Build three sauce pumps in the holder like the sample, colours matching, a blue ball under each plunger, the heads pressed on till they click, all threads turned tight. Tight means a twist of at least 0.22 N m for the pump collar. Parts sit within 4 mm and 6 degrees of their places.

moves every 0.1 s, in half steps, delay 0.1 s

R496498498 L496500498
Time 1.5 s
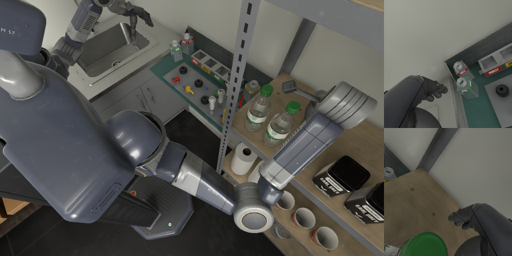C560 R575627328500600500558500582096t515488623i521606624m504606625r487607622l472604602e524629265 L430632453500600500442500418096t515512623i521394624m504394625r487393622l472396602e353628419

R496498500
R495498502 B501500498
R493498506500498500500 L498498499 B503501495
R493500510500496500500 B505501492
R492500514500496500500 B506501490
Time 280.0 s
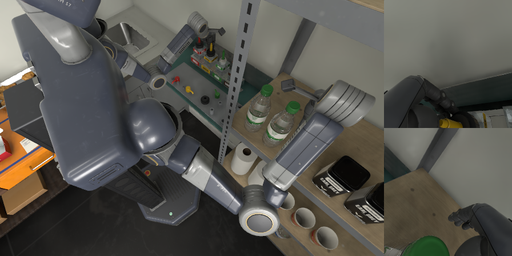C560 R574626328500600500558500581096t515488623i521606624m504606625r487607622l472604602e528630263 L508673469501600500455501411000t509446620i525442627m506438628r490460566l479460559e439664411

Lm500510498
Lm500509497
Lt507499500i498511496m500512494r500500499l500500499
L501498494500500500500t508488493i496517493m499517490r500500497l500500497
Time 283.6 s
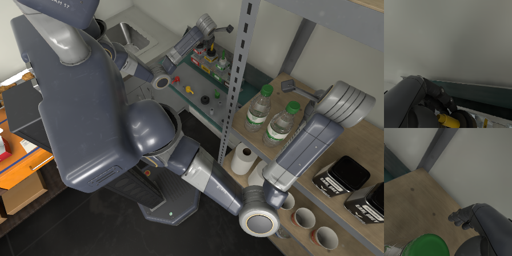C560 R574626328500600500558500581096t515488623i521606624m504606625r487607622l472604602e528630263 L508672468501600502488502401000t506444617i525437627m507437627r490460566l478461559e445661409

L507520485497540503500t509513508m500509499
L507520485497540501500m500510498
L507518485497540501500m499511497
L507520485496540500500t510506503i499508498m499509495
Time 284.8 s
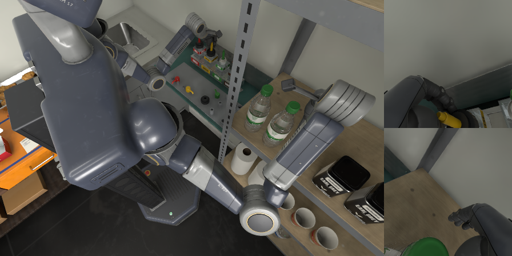C560 R574626328500600500558500581096t515488623i521606624m504606625r487607622l472604602e528630263 L509673469501600502450502413000t509444618i524443624m510440627r491460560l479460555e439664410

Lm495521489r500499497l500499498
Ll500500498
Ll500499498
L497498497500500500500r499499499
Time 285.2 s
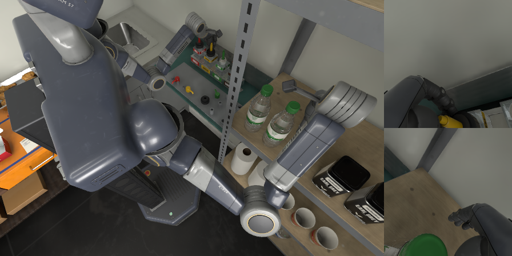C560 R574627328500600500558500581096t515488623i521606624m504606625r487607622l472604602e528630263 L509673469501600502450502413000t510444618i524444624m511440627r491459558l479459552e439664410

Lr499499499
Lt508484490i497511496
Lm494520490r500499499
Lt508485490
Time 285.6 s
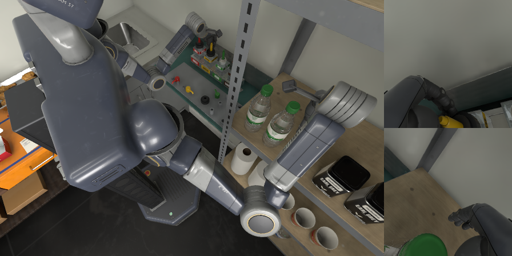C560 R575627328500600500558500581096t515488623i521606624m504606625r487607622l472604602e528630263 L509673470502600502450502413000t510444618i523446624m511440627r490458557l478458551e439664410

L499504487497500501500t507494494i499505497m495514492r500499501l500500501
L500512476497496503500t505518503i500491501m495497498r500501504l501502503
L501514474497460503500t505538505i501480502m497484500r500502508l501503505
L501512478495416502500t505544506i501479501m498480500r500501505l501502506
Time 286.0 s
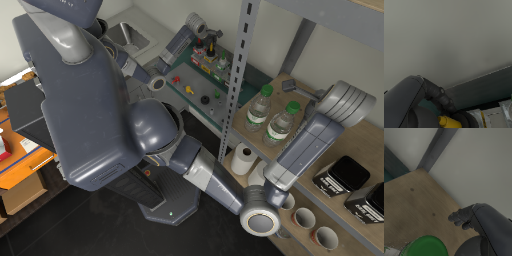C560 R574626328500600500558500582096t515488623i521606624m504606625r487607622l472604602e528630263 L508674469501600501462501408000t511444614i523437625m507436626r490459560l479460554e440664410

L505510480497394503500t505552509m499484501r500500503
L507512475498390504500t506556509m499493500r500500502l500500503
L511516470500424504500t506559508m499499499r500500502
L518520471499470506500t508560505r500500502
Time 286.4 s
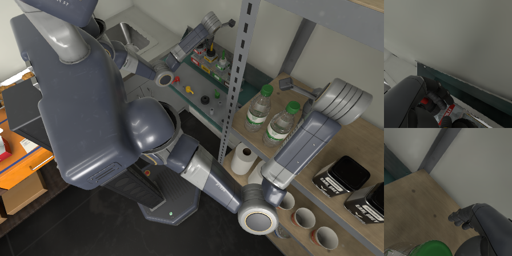C560 R573626328500600500558500582096t515488623i521606624m504606625r487607622l472604602e528630263 L506672470503600501532500405021t511458616i524422625m506420627r490460564l479461559e452656410

L523526473498494505500t510559504m500501499
L526526472t511560503r500500501
Lt513558503
Lt515556502m500501499
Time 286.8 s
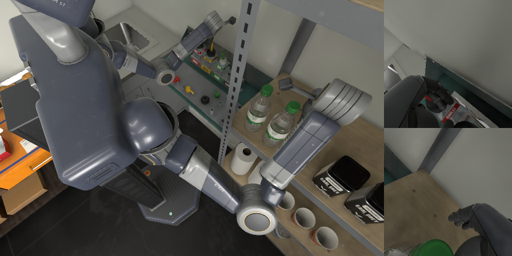C560 R573626329500600499558500582096t515488623i521606624m504606625r487607622l472604602e528630263 L505671471503600502535501406023t511460619i524422625m506421626r490460566l479461559e453655410

Lt515554502
Lt515552502
Lt507531505i500505500m500505500
L528530467496504505500t505520505
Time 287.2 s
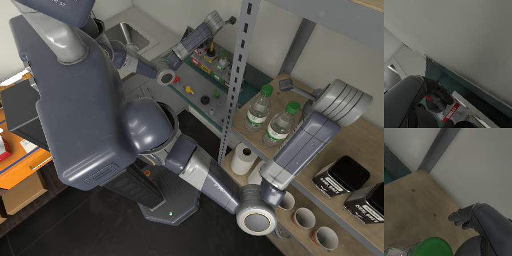C560 R573626328500600500558500582096t515488623i521606624m504606625r487607622l472604602e528630263 L506671470502600501535500406019t511457619i524422625m506423625r490460566l479461559e453655410

L527528470498506505500t504517505m500505500
L521524477498506504500t505518507i500504500m500505500
L518522480498510504500t505519509i500504500m500505500
L517520481500522504500t506525510m500505500
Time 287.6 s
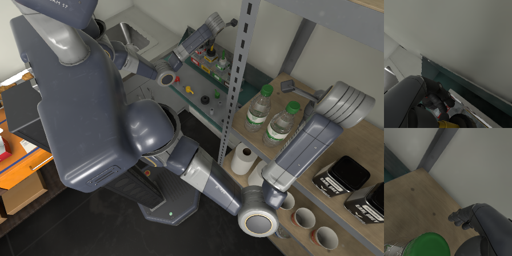C560 R574626328500600500558500581096t515488623i521606624m504606625r487607622l472604602e528630263 L507672468502600500529499404002t509446614i524429625m506430625r490460566l479461559e453656409

L515520482500534504500i500504500m500505500
L514520484500538504500m500505500
L512520483498538504500i500503501m500505500
L509520484498538504500i500503500m500505500
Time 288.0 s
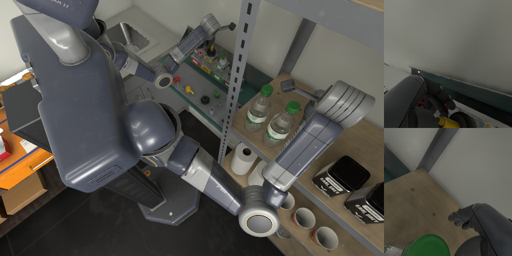C560 R574626328500600500558500581096t515488623i521606624m504606625r487607622l472604602e528630263 L508672468501600501504501400000t508447615i524432625m506436625r490460566l479461559e448660409

L509520484498540504500i500504500m500505500
L508522482498540504500i500506500m500505500
L508522482497538501500t508524509m500505500
L507522484497538501500i500505500m500506500
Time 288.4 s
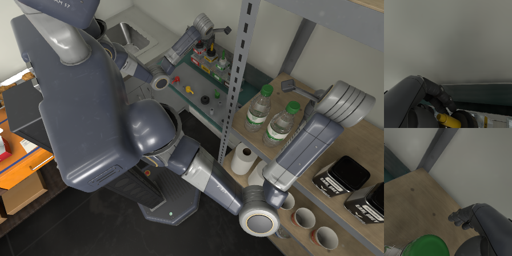C560 R574626328500600500558500581096t515488623i521606624m504606625r487607622l472604602e528630263 L508672468500600502476502403000t506449616i524437626m506441626r490460566l479461559e443662409

L506522483497540501500i500501500m500506500
L506520483496540500500m500507499
L506520483496534500500t511512506i499504499m500503498
Lt512499502i498511496m499508495r500500498l500500499
